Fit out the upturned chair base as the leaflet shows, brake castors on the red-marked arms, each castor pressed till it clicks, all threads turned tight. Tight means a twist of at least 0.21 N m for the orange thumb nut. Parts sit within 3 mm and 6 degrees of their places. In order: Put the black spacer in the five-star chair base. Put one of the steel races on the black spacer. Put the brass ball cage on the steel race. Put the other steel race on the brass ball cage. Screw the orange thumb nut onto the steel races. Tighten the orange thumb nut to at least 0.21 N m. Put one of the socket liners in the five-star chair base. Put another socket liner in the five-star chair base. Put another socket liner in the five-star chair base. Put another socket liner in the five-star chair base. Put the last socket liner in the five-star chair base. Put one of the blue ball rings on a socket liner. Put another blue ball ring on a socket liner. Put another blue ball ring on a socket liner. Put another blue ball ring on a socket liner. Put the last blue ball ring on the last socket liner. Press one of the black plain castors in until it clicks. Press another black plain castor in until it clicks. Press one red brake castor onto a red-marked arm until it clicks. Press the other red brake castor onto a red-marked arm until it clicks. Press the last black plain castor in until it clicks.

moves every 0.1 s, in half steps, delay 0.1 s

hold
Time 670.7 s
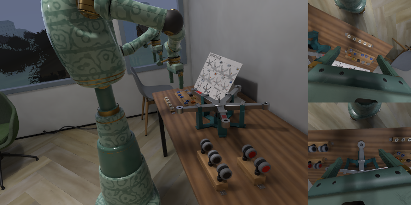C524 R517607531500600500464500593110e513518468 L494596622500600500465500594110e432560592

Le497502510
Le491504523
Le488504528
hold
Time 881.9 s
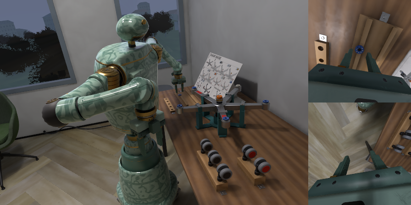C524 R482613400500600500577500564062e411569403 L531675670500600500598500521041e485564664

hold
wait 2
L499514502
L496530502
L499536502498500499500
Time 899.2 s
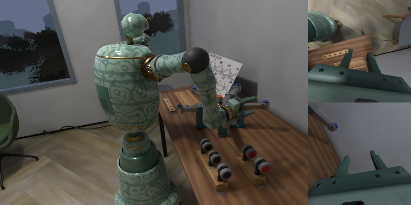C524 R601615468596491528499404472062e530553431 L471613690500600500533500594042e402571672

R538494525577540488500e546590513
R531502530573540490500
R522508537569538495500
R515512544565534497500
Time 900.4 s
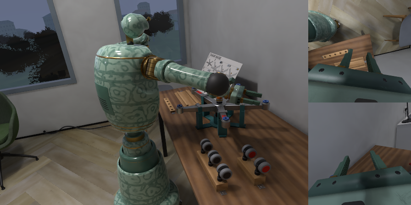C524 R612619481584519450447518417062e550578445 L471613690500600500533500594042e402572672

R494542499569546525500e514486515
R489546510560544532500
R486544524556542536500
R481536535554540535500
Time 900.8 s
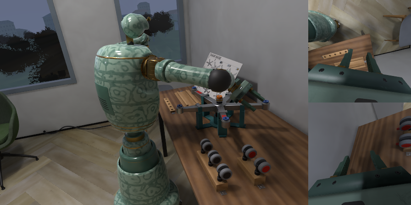C524 R611627482560558445420540454062e552575447 L471613690500600500533500594042e402572672

R477526547552538534500
R474514555550534533500
R476504560548530529500
R476494563545528527500
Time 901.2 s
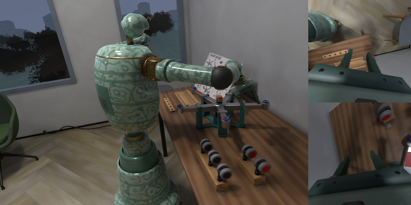C524 R607632492530587461405529491062e556574450 L471613690500600500533500594042e402572672

R477486561541526525500
R480482560536522522500
R484480553531518519500
R487480546527516516500
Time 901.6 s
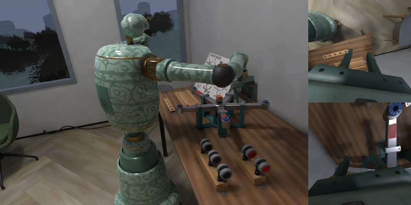C524 R602629506508599486402511517062e558572453 L471613690500600500533500594042e402572672

R489482538522512513500
R492484528517508510500
R493488519512506507500
R497492510
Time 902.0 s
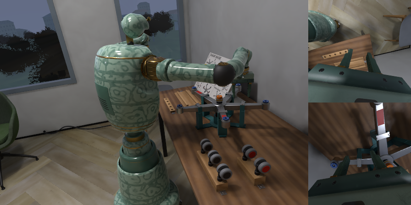C524 R601626512501600498403501524062e558572454 L471613690500600500533500594042e402572672

hold
hold
hold
R495486490498506499500
R487470478497512501500
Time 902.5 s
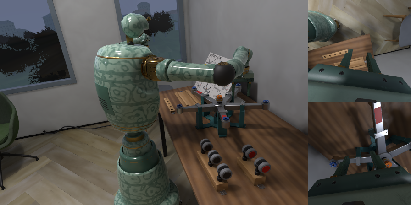C524 R601626513500600500403500525062e559572454 L471613690500600500533500594042e402572672

R473464456496518502500
R461466432493524503500
R450474412491528504500
R445486402490532505500
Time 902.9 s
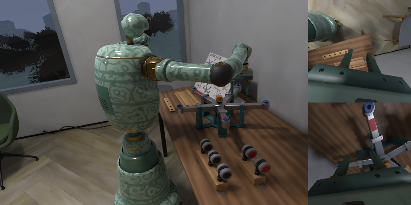C524 R596619505499600497407500537062e554570448 L471613690500600500533500594042e402572672

R441500397490532505500
R441512397491532507500
R441524399491534507500e422508444
R443534400490534508500e422510451
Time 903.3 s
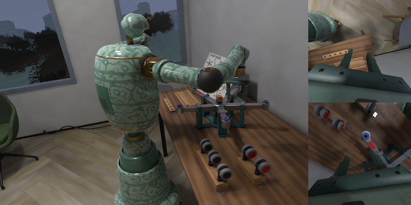C524 R583619484495600492418500557062e539570434 L471613690500600500533500594042e402572672

R445540402492532509500e419512456
R444538403493532508500
R444536403493534508500
R445532402492534509500
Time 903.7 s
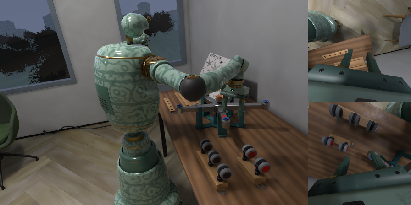C524 R571626464487599489434500575062e522572425 L471613690500600500533500594042e402571672

R447532403494532510500e424506480
R447534403495532509500e431512487
R447540405495532509500e438514491
R449544406495532509500e448508494
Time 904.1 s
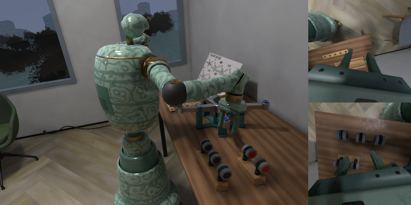C524 R558634441477597490456499590062e502573421 L471613690500600500533500594042e402572672

R451552410495532509500e457518498
R456558418495532509500e468522499
R465564437498526508500e483528501
R475562457499518506500e493532503
